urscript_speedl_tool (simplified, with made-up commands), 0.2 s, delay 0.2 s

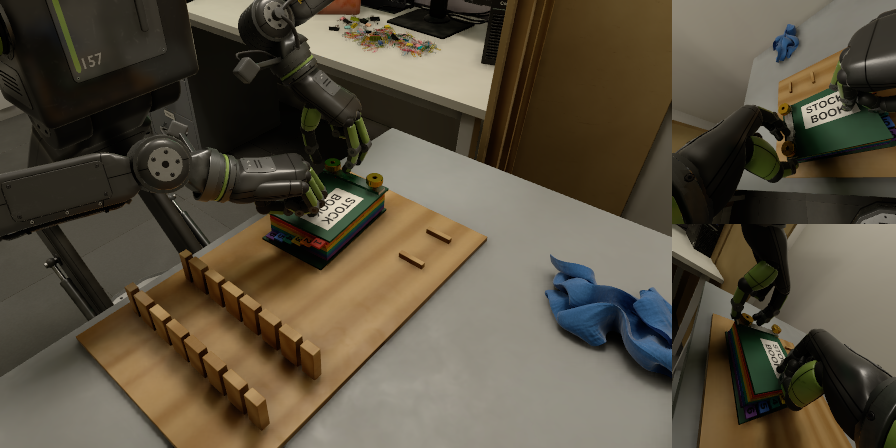R -44 453 574, 41 90 14, 85 -44 30, 0, tips 21 44 80, 17 51 125, 6 44 74, -10 40 67, -23 39 60. L -9 438 689, 0 100 -1, -93 0 36, 38, tips 15 -20 124, 24 -73 125, 6 -73 125, -10 -40 66, -21 -39 60. Base. Camera 1314, -1 64 77, 100 1 0

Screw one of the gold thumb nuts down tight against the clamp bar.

right: speedl(in_tool([0.000, 0.000, 0.000, 0.00, 0.00, 0.00]), a=5)
right: rq_move(255)
right: set_thumb([0.000, 0.000, 0.000])
right: set_index([0.000, 0.000, 0.000])
right: set_middle([0.000, 0.000, 0.000])
right: set_ring([0.000, 0.000, 0.000])
right: set_little([0.000, 0.000, 0.000])
left: speedl(in_tool([-0.001, -0.001, -0.003, 0.01, 0.03, -0.06]), a=5)
left: rq_move(154)
left: set_thumb([0.000, 0.000, 0.000])
left: set_index([0.000, 0.000, 0.000])
left: set_middle([0.000, 0.000, 0.000])
left: set_ring([0.000, 0.000, 0.000])
left: set_little([0.000, 0.000, 0.000])
set_base([0.000, 0.000, 0.00])
